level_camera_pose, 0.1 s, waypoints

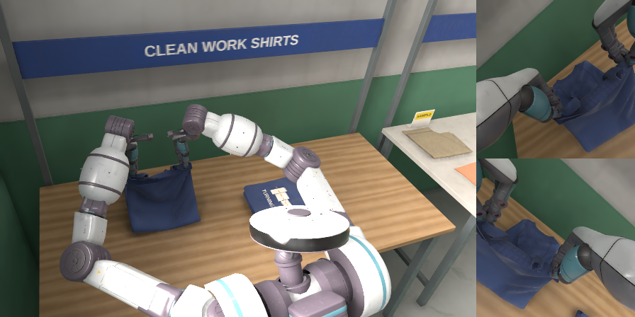R -141 1032 1255, 11 97 -20, -45 22 87, 0, tips 20 45 153, 27 65 155, 6 66 155. L -335 1029 1183, 5 98 -21, 22 -21 -95, 0, tips 21 -48 154, 32 -62 155, 7 -62 153. Base. Camera 1262, 5 62 78, 100 -8 0
R465758564511597480455522587000t500500500i500500500m500500500 L416757546505598479522479405000t500500500i500500500m500500500 B500500500

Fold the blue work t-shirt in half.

R462764573513596476456527585000t505533486i502479490m501489494 L413763555506596474522473406000t504468486i497520491m500507496
